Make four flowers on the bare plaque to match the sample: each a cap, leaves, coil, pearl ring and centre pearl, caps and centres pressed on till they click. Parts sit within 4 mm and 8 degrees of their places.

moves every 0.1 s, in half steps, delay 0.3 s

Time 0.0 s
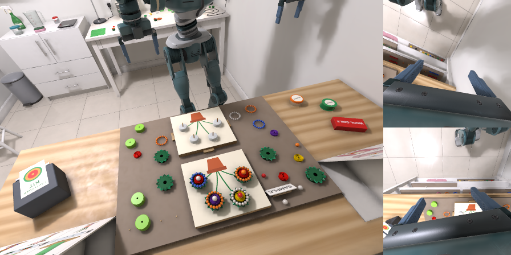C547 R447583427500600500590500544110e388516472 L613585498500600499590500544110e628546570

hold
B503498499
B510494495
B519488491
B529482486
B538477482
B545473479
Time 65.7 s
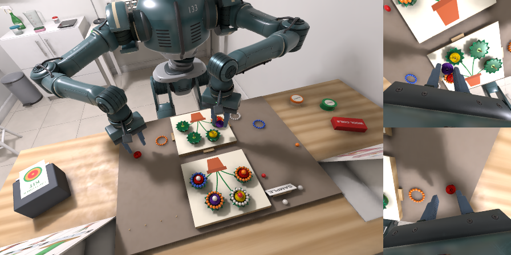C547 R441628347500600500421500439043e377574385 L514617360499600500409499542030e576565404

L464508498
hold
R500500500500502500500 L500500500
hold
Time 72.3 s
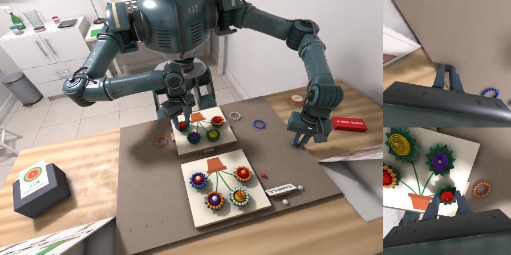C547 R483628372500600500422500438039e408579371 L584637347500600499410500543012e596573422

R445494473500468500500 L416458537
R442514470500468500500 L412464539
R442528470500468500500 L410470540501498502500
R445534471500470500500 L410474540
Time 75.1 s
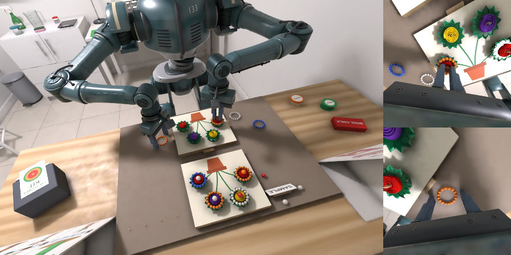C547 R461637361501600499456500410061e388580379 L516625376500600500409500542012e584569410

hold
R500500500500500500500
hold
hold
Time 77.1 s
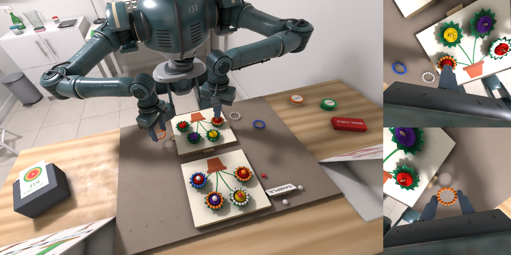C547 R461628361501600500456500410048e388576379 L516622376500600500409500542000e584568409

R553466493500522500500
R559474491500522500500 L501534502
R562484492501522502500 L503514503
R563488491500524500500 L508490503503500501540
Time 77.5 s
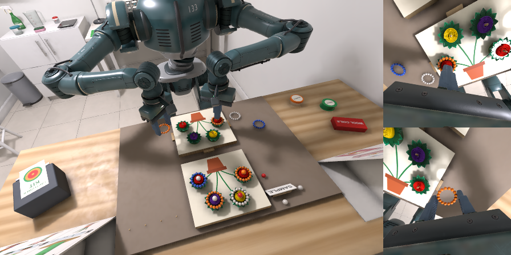C547 R468619361501600499444500417048e393574375 L516623376499600498409500542000e584569410

R564496493500524500500 L533470501502504499540
R561500496500522500500 L563456500500506500540
R553508497499518498500 L582468500500506500540
R540514496499514498500 L591488501500506500540
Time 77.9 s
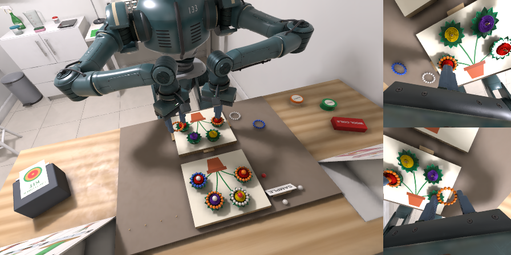C547 R482616359501600500430500429048e406573370 L517622376499600500409500542002e585569410

R519512499500508500500 L591506501500508500536
R506504500 L591520499500508500500
L586532499500506500500
L581542501500506500500
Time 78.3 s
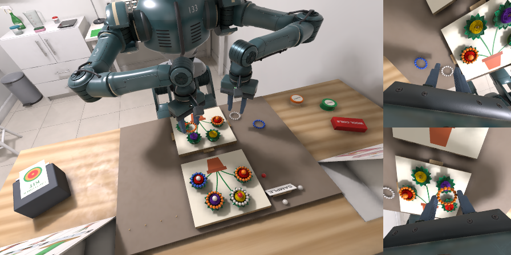C547 R492618359501600500422500438048e417574369 L536617376500600499411500546038e595565419

L564544502500506500500
L544538501
L522522500499502498500
L506508500
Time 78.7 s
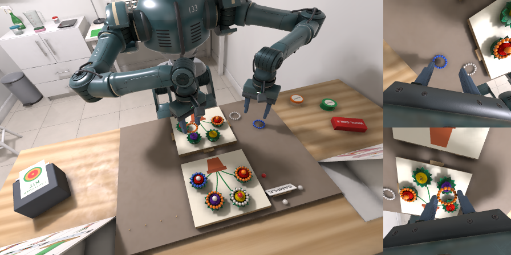C547 R492618359501600500421500438048e418574369 L554624376499600499414500551061e604567432

hold
hold
R506512493 L499514498
R510522487 L499528498
R509530490 L500532500e499504498
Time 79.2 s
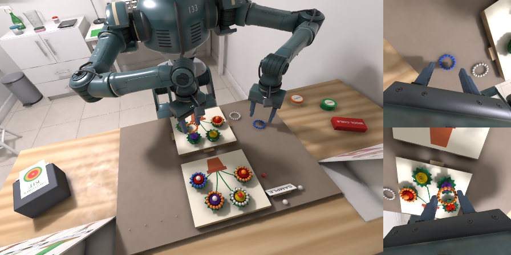C547 R492618359501600500421500438048e418574369 L558628375500600499415500552061e605569435

R503532497e503508501 L500530500
R500532500 L500522500
R499528498 L498518501501500502500
R498520501 L498512501
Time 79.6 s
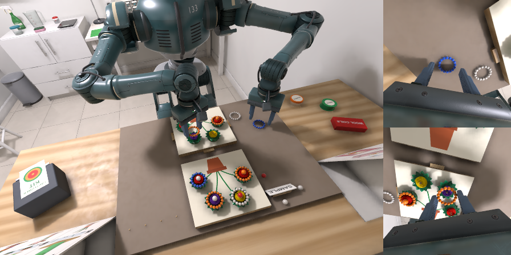C547 R494622357501600500421500438048e420576369 L558633375500600499415500552061e605570435

R500510500 L500506500
hold
hold
R500502500500500500510 L500500500500500500482
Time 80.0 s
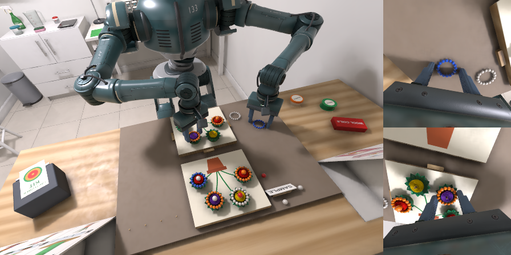C547 R494628357501600500421500438048e419577369 L558637375499600500415500552061e605571434

R500502500500500500509
hold
hold
R500494500 L499496498
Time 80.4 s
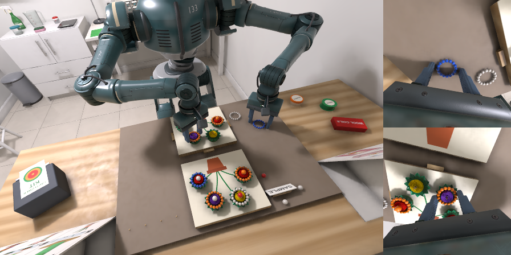C547 R494628357501600500421500438048e419578369 L558637375499600500415500552056e605571434

R497472499500502500500 L497474499500500500493
R492450497500504500513 L487450499
R463440489500508500500 L457442501500496500504
R434442482500512500500 L424446499500494500500
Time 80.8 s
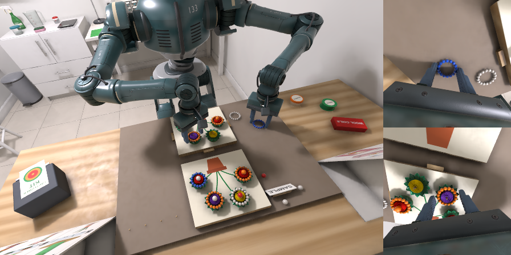C547 R494628357501600500421500438057e419578369 L558637375499600500415500552048e605571434

R414454475500514500500 L406456498
R404468473501514502500 L399464497500496500500
R401480472501514502500 L397474498500494500500
R401486472500514500500 L397476498500494500500
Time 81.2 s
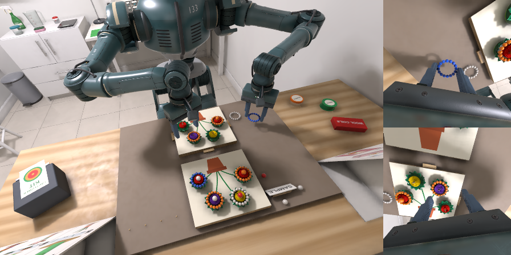C547 R486616355501600499418500443070e412572369 L549626375499600499413500550048e603568430

R400494473500514500500 L395480498500494500500
R402502474501514502500 L395484498500494500500
R418510476501512502500 L395490498500494500500
R438514482500510500500 L395492498500494500500e417492448
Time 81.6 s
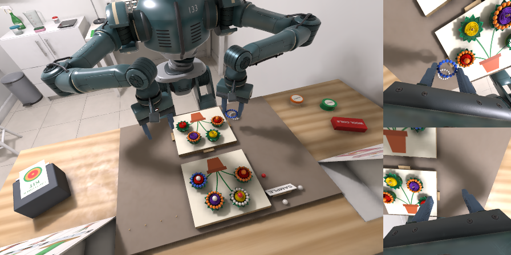C547 R465611349501600499412500452070e395569374 L526619375499600499412500547048e591567415

R466510491 L395496498501494502500e413494454
L397502498e417498461
L412510498498496501500
L434510497498496501500
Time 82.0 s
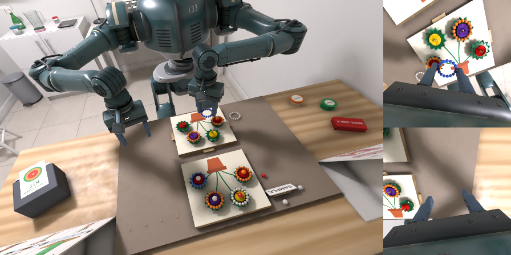C547 R447612344501600500408501460070e382569381 L503616375500600500410500543048e574566403

L465504499
L489502500
hold
hold
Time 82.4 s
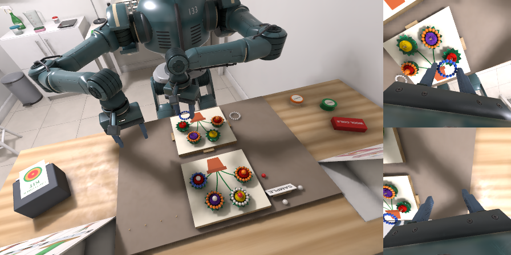C547 R445613344501600499408500461070e381570381 L484618375499600500408500540048e557566396

L499512492
L496522484
L495530489
L498532496
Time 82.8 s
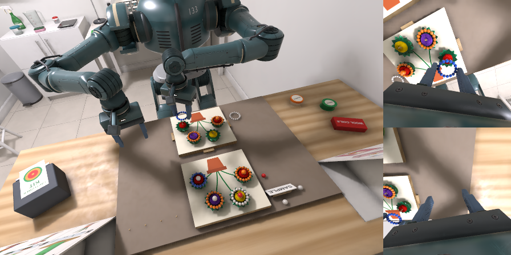C547 R446613344501600499408500461070e381570381 L483618375499600500408499540048e556566395

R500500500 L500532500
L500528500
L500520500
L500510500500500500510
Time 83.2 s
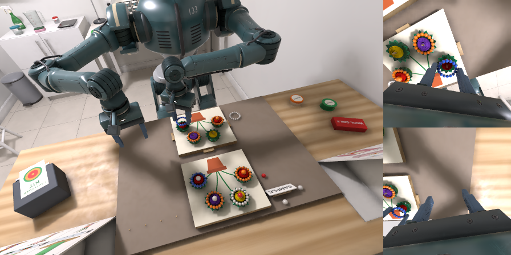C547 R445613344501600499408500461070e381570381 L482623373499600500408499540048e555569395

hold
hold
L500500500
L500496500
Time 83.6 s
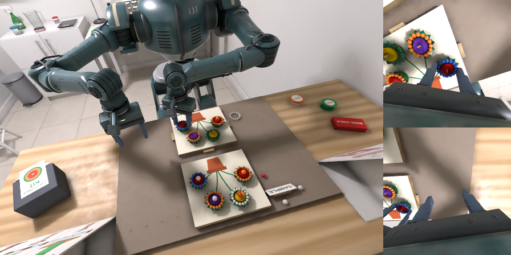C547 R446613344501600499408500461070e381570381 L482628373499600500408499540048e555571396

L500476500
L508452503500500500503
L537448511
L569456521500502500500
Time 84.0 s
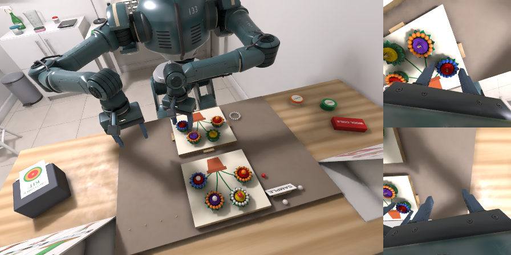C547 R445613344501600499408500461070e381570381 L482628373499600500408499540058e555571396

L587472526
L593488530
L593500530502502499500
L593506530
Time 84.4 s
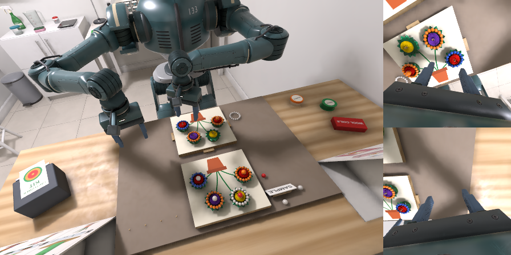C547 R445613344501600499408500461070e381570381 L490618375499600499408499540061e563566398

L593514530502502499500
L593522530
L590532529500502500500
L584538525499502498500
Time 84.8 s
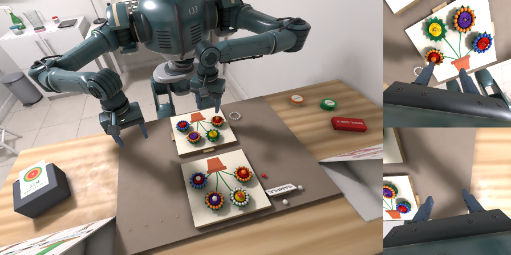C547 R445613344501600499408500461070e381570381 L510617381499600499409499541061e582566407

L568538522
L548534517502502499500
L525522509
hold
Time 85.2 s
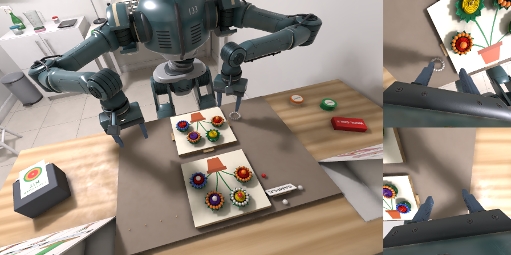C547 R446613344501600499408500461070e381570381 L528622387499600499409499542061e598569423

hold
hold
L499518498500488500500
L499538498500478500500
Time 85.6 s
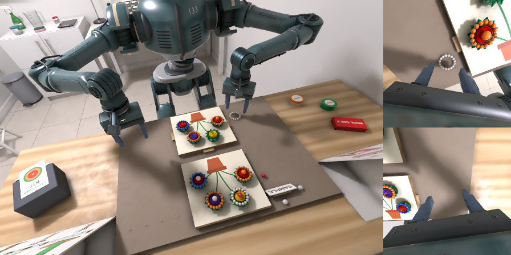C547 R446613344501600499408500461070e381570381 L537628389499600500410499543061e602571429

L499540498500484500500
L499532498
L500520500
L500510500
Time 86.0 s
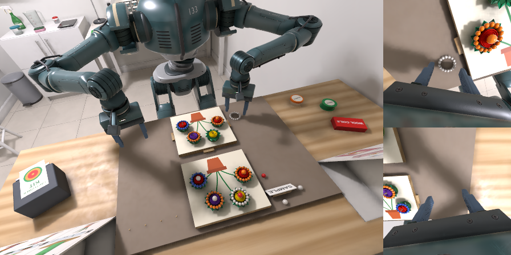C547 R445613344501600499408500461070e381570381 L536631389499600500407500538061e601573429

L500504500
hold
hold
L500500500500500500482
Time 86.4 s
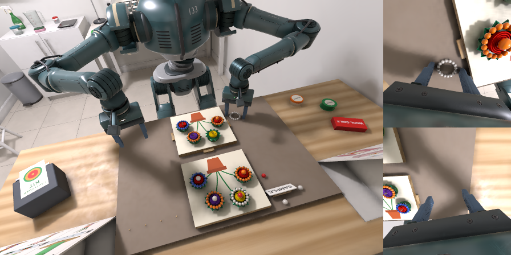C547 R446613344501600499408500461070e381570381 L536637389499600500406499533061e601575429

hold
hold
hold
L499484498
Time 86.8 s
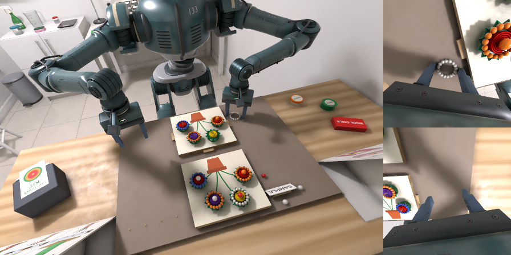C547 R445613344501600499408500461070e381570381 L536638389499600500406499533051e601575429

L497460497500502500492
L485440485500504500500e492468480
L467430462500506500500
L452434442500508500500
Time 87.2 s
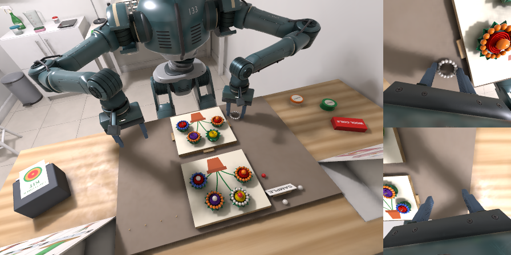C547 R446613344501600499408500461070e381570381 L536635389499600500406499534048e601575429

L441448431500508500500
L436462425500508500500
L433476422500508500500
L438490429497508499500
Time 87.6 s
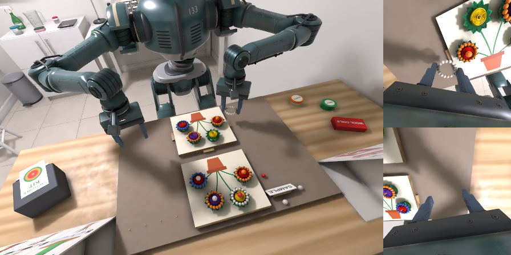C547 R445613344501600499408500461070e381570381 L528621380499600500408500538048e596568420

L449506441497506499500
L467512462498504501500
L487508484
hold
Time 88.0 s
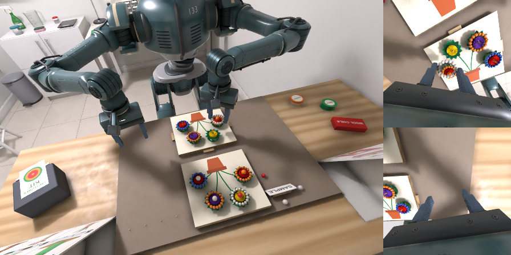C547 R445613344501600499408500461070e381570381 L515617366500600500410500543048e580565406

hold
hold
L496510491
L491522484
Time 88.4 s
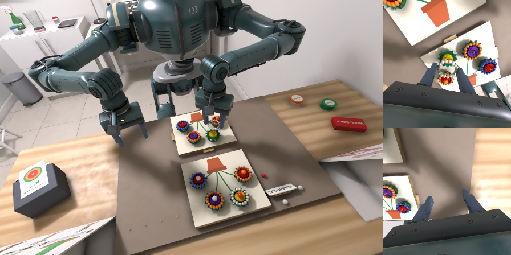C547 R446613344501600499408500461070e381570381 L511618361499600500411500545048e575566403

L494530490
L498532496
L500530500
L500528500
